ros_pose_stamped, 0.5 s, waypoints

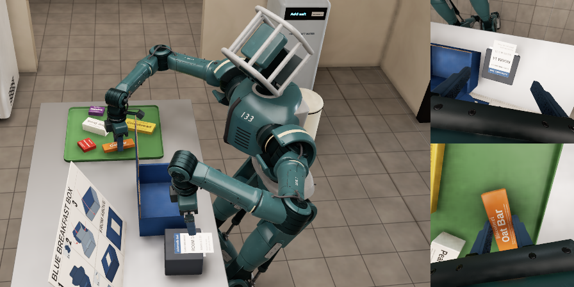R 469 -266 871, 0 0 -100, -5 100 0, 35. L 400 331 1085, -19 -13 -97, 26 95 -17, 110. Base. Camera 782 1298 2171, -32 -71 -63, -93 36 7
right_pose: {position: {x: 0.4691, y: -0.2656, z: 0.8711}, orientation: {x: 0.027, y: -1.000, z: -0.002, w: 0.000}}
right_gripper: {position: 0.0349}
left_pose: {position: {x: 0.3996, y: 0.3308, z: 1.0847}, orientation: {x: -0.140, y: -0.983, z: 0.076, w: 0.086}}
left_gripper: {position: 0.1100}
base: {forward: 0.0000, left: 0.0000, turn_left: 0.000}

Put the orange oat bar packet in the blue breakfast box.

right_pose: {position: {x: 0.4244, y: -0.2387, z: 0.9565}, orientation: {x: 0.010, y: -1.000, z: -0.003, w: 0.000}}
right_gripper: {position: 0.0251}
left_pose: {position: {x: 0.3993, y: 0.3309, z: 1.0848}, orientation: {x: -0.140, y: -0.983, z: 0.076, w: 0.086}}
base: {forward: 0.0001, left: 0.0000, turn_left: 0.000}
